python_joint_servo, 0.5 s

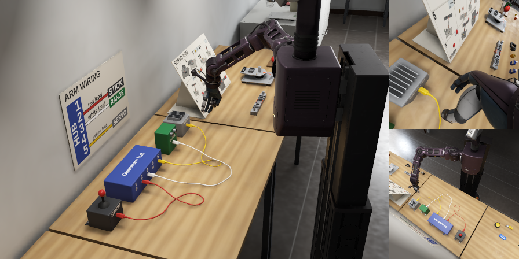R joints 83 86 -117 87 -100 53 -58, 373 -507 116, 32 42 -85, -29 -81 -51, 44, tips 12 11 104, 20 67 105, 5 68 105, -9 34 54, -19 33 49. Torso joints 768. Base. Camera 218 1192 1003, 10 -86 -50, -99 -10 -4
arm.servo_j([1.450, 1.501, -2.036, 1.520, -1.749, 0.917, -1.011])
arm.gripper.move(0.044)
arm.move_thumb(0.012, 0.011, 0.104)
arm.move_index(0.020, 0.067, 0.105)
arm.move_middle(0.005, 0.068, 0.105)
arm.move_ring(-0.009, 0.034, 0.054)
arm.move_little(-0.019, 0.033, 0.049)
torso.move(0.768)
base.move(0.000, 0.000, 0.000)

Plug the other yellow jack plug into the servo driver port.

arm.servo_j([1.481, 1.583, -1.998, 1.617, -1.783, 0.992, -1.007])
arm.move_ring(-0.009, 0.033, 0.056)
arm.move_little(-0.018, 0.033, 0.049)
